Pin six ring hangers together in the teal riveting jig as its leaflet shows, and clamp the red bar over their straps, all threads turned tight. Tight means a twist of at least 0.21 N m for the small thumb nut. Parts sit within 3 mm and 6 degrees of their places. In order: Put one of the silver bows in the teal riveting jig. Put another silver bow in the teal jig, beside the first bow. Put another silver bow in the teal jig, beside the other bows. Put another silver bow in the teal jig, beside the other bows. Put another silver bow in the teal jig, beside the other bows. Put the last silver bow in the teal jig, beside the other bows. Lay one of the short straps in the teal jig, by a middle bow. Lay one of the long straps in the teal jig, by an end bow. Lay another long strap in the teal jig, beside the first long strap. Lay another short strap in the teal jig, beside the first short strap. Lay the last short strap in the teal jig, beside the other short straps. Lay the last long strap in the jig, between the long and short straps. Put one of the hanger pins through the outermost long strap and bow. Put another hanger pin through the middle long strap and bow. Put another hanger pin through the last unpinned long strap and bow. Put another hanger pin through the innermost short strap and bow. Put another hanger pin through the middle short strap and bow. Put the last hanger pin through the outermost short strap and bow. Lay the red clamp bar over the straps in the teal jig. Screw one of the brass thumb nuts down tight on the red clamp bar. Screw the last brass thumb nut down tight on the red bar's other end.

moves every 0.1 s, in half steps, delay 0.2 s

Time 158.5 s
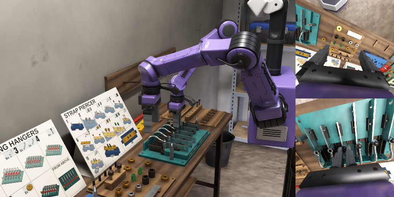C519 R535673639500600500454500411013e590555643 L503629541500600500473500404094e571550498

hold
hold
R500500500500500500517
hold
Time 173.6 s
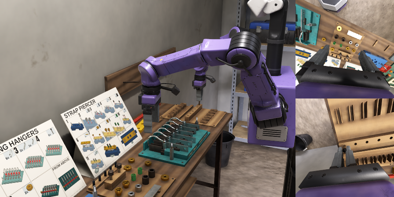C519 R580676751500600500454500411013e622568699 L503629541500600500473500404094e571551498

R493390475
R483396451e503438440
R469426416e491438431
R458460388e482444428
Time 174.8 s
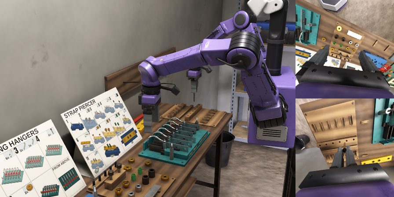C519 R564652709500600501454501411013e618545668 L503629541500600500473500404094e571551498

R450502364
R450502364
R450502364
R453504369
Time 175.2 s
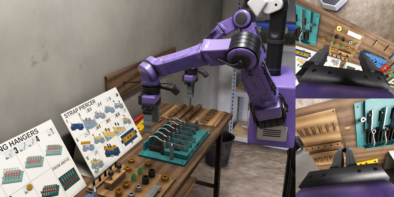C519 R556652687500600501454501411013e613543656 L503629541500600500473500404094e571551498

R460514388e476504468
R468526411
R480532446
R489530474
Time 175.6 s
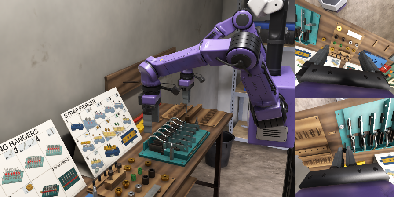C519 R548653666500600501454501411013e609543649 L503629541500600500473500404094e571551498

R497520491
hold
R501504498
hold
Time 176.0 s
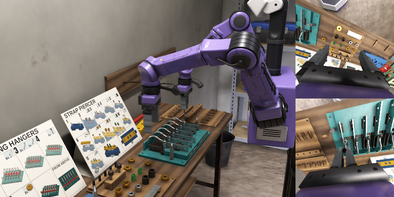C519 R546658661500600501454500411013e606545648 L503629541500600500473500404094e571551498

hold
hold
R499506502
R499512502
R499516502
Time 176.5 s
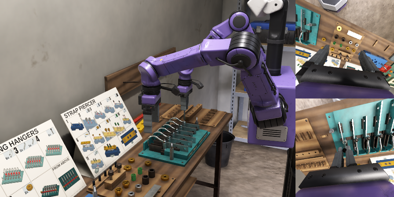C519 R546658661500600500454500411013e606545648 L503629541500600500473500404094e571551498

R498516499
R498516499
R499516498
R498518499
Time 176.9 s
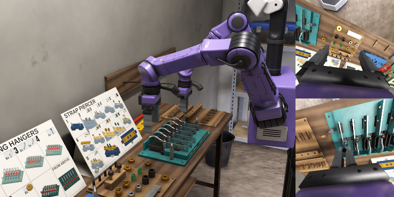C519 R546661661500600500454500411013e604546649 L503629541500600500473500404094e571551498

R500522500
R502526501
R502530501
R502532501
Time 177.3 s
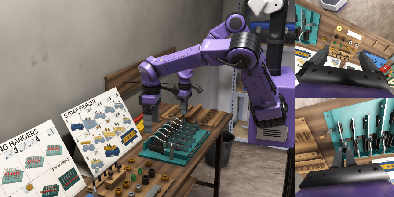C519 R546664661500600500454500411013e601547649 L503629541500600500473500404094e571551498

R502534501
R502532501
R502530501
R500526500
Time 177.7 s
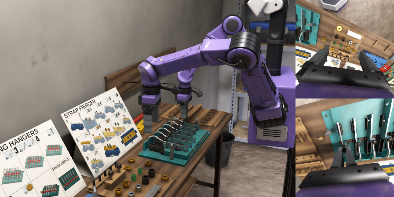C519 R546670661500600500454500411013e598550650 L503629541500600500473500404094e571551498

R500522500
R500514500
hold
hold
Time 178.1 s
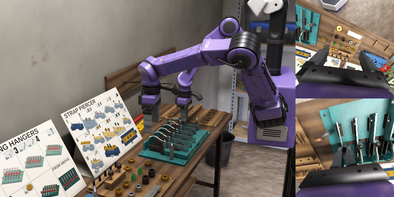C519 R546674662500600501454500411013e595551650 L503629541500600500473500404094e571551498

hold
R500500500500500500517
hold
hold
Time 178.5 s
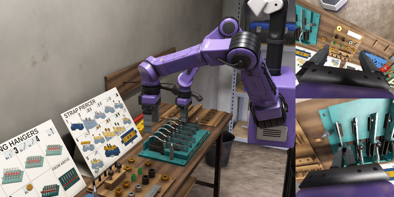C519 R546674662500600501454500411028e595552650 L503629541500600500473500404094e571551498

hold
R502496501
R503474503
R510452509500498500500
R533434530500492500500
